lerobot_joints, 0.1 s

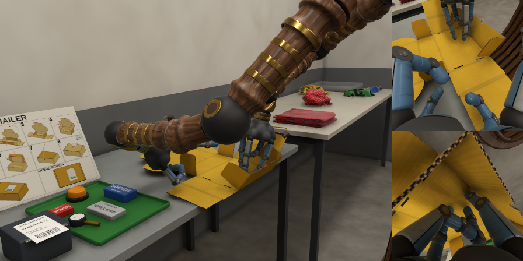R joints 41 68 -125 115 45 -58 0, 491 -39 811, 12 21 -97, -3 98 21, 0, tips 0 34 123, 29 7 188, -1 35 190, -32 4 190. L joints 54 40 -73 66 98 -97 23, 604 192 872, -31 -82 -48, -85 1 52, 190, tips 0 147 156, 34 0 132, 0 -62 168, -35 0 132. Torso joints 456. Base. Camera -123 1105 1255, 59 -77 -23, -80 -60 -2
{"right_j1.pos": 40.7, "right_j2.pos": 67.9, "right_j3.pos": -125.4, "right_j4.pos": 115.0, "right_j5.pos": 45.4, "right_j6.pos": -58.4, "right_j7.pos": 0.1, "right_grip.pos": 0, "right_thumb_x.pos": 0.0, "right_thumb_y.pos": 33.5, "right_thumb_z.pos": 122.9, "right_index_x.pos": 29.2, "right_index_y.pos": 6.7, "right_index_z.pos": 188.4, "right_middle_x.pos": -0.7, "right_middle_y.pos": 35.4, "right_middle_z.pos": 190.1, "right_ring_x.pos": -32.4, "right_ring_y.pos": 3.8, "right_ring_z.pos": 189.9, "left_j1.pos": 54.0, "left_j2.pos": 39.9, "left_j3.pos": -73.5, "left_j4.pos": 66.3, "left_j5.pos": 98.2, "left_j6.pos": -96.5, "left_j7.pos": 23.4, "left_grip.pos": 97, "left_thumb_x.pos": 0.0, "left_thumb_y.pos": 147.1, "left_thumb_z.pos": 155.5, "left_index_x.pos": 34.0, "left_index_y.pos": 0.0, "left_index_z.pos": 131.9, "left_middle_x.pos": 0.1, "left_middle_y.pos": -62.5, "left_middle_z.pos": 167.8, "left_ring_x.pos": -34.6, "left_ring_y.pos": 0.1, "left_ring_z.pos": 131.8, "t1.pos": 456.0, "forward.pos": 0.0, "left.pos": 0.0, "turn_left.pos": 0.0}

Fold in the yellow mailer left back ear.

{"right_j1.pos": 41.4, "right_j2.pos": 66.2, "right_j3.pos": -127.0, "right_j4.pos": 115.6, "right_j5.pos": 38.6, "right_j6.pos": -59.3, "right_j7.pos": 2.7, "right_grip.pos": 0, "right_thumb_x.pos": 0.0, "right_thumb_y.pos": 34.5, "right_thumb_z.pos": 122.5, "right_index_x.pos": 32.0, "right_index_y.pos": 4.8, "right_index_z.pos": 188.8, "right_middle_x.pos": -0.7, "right_middle_y.pos": 32.2, "right_middle_z.pos": 189.9, "right_ring_x.pos": -31.8, "right_ring_y.pos": 3.2, "right_ring_z.pos": 189.8, "left_j1.pos": 52.7, "left_j2.pos": 39.1, "left_j3.pos": -73.2, "left_j4.pos": 64.0, "left_j5.pos": 97.5, "left_j6.pos": -95.3, "left_j7.pos": 22.1, "left_grip.pos": 100, "left_thumb_x.pos": 0.0, "left_thumb_y.pos": 150.9, "left_thumb_z.pos": 152.1, "left_index_x.pos": 34.1, "left_index_y.pos": 0.1, "left_index_z.pos": 131.8, "left_middle_x.pos": 0.1, "left_middle_y.pos": -66.4, "left_middle_z.pos": 170.3, "left_ring_x.pos": -34.7, "left_ring_y.pos": 0.0, "left_ring_z.pos": 131.7, "t1.pos": 455.0, "forward.pos": 0.1, "left.pos": 0.0, "turn_left.pos": 0.0}
